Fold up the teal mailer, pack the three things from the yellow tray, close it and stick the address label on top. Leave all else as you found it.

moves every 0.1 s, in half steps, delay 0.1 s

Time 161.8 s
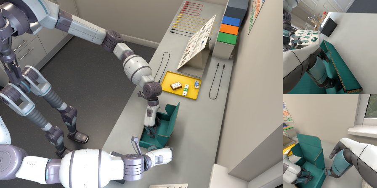C553 R515735346506579562600500490023t522528653i522588654m508554593e375677311 L512771390535593486535501593047t515489652i520397654m509446591e448705515

L497508515t506496501i501503501
R503508498497498500500t500498500i500502500e500490497 L497466528505502503500t506491501i501507501m500500499
R494506505489488496500t499494500i499506500 L500426541499500508500t505487500i502514500m500500496
R480496513481478489500t499491500i499509500 L502396550487496513500t502485499i502515499e506462565
R466508522476470489500t500492500 L495406568481494521500t501486498i501514498m500500496
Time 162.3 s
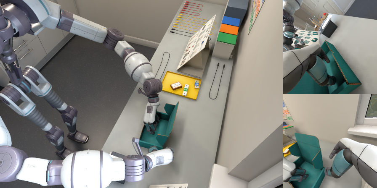C553 R516736345505580559600499493027t522525653i522591655m508554593e374675310 L512764394532594486536502593035t521481653i521404655m509446590e449703521

R470514517478474489500i500504500 L497434561482496519500t500503500i499497500m500500505
L502470534t500505501i499494501m500500503
L501500507497500505500t500506501i499493501m500500503
Lm500500502
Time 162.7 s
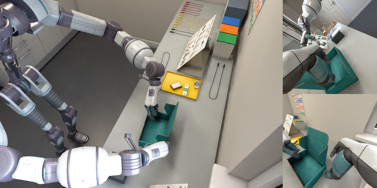C553 R510735348503588548599491510038t521518653i521598654m508554593e372675308 L511748405523594477532515594027t522475653i522409654m509446591e448699533

hold
hold
hold
hold
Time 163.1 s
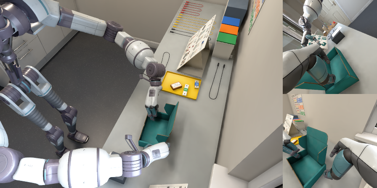C553 R511736347503587549599491510038t521518653i522598655m508554593e372675309 L511749404523594476532516594030t522477653i522407654m509446592e448699533

R500508500
R500502500500500500500 L502500499
R494500502496494498500 L507496515497498502500
R486502508491488495500 L517490537494496505500
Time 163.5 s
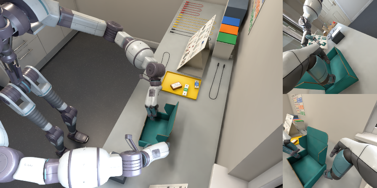C553 R511736348503587549599491510038t521518653i522598655m508554593e372675309 L511749404523595476532516594030t522477653i522407654m509446592e448699533

R480508513487484493500 L527492556491496507500
R477508516484482492500 L529490559488496507500
R476506514483478491500 L537492568486494508500
R473508514478474489500 L547496585485494510500e481502541
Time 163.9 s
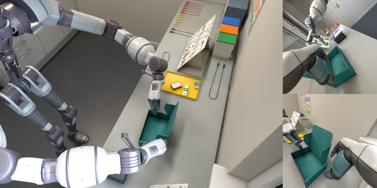C553 R507736350503591541597488520038t521518653i522598655m508554593e370675307 L516746413520594471529523593030t522477653i522407654m509446593e445699539

R471510518476470489500 L564498580486492511500e492498522
R471506521474470487500 L578494556490488513500
R472508520474470487500 L589492521497486515500
R470510517476470489500 L596490498502484516500
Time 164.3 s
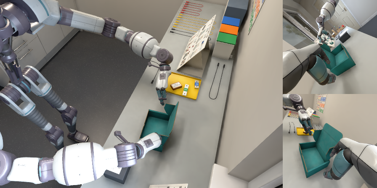C553 R502737353504596526590485541038t521518653i522598655m508554593e368674305 L527744427515592463521534592030t522477653i522407654m509446593e444699543

R470510517476470489500e490490490 L581490476511486517500
R468510518476470489500e488488489 L558494467522488518500
R472510522476468486500e492494493 L536496461531492519500
R478510530477468487500 L526496459533492519500
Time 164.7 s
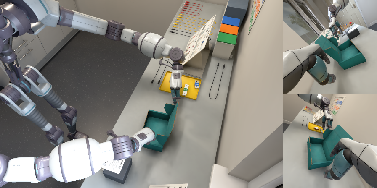C553 R496739355510599510578486561038t521518653i522598655m508554593e365672303 L543742425506595469508530595030t522477653i522407654m509446593e453693527

R496516547479468486500 L519496457532494521500
R517526569482466487500 L514498453529494520500
R530532586484464487500e551522538 L503500452522494521500
R537532591486466486500e558520543 L490500452512496518500
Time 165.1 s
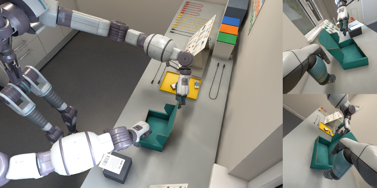C553 R495742364519598498561490579038t521518653i522598655m508554593e367674305 L547741418492599489501511599030t522477653i522407654m509446593e461683508

R541542580484472487500e557522549 L480500452507496518500
R544560567485478491500e558530556 L476498450504496517500
R547576549488486494500e557534562 L481496464503498513500
R550590534489492496500e552538566 L491504482
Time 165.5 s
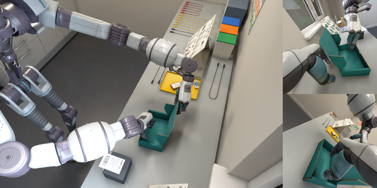C553 R503751380528596493542495590038t521518653i522598655m508554593e379678315 L543740408479598495497505600030t522477653i522407654m509446593e462678494

R540586522490498497500 L500502497
R524572514493500498500
R509558505
R500550500
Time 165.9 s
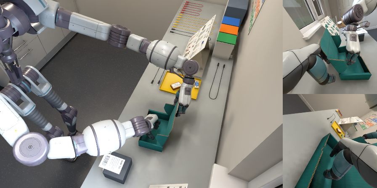C553 R512767385530595488539500592038t521518653i522598655m508554593e388686327 L543741406477597496496504600030t522477653i522407654m509446593e462678491

R496538498
R496538495
Rt502501500
hold
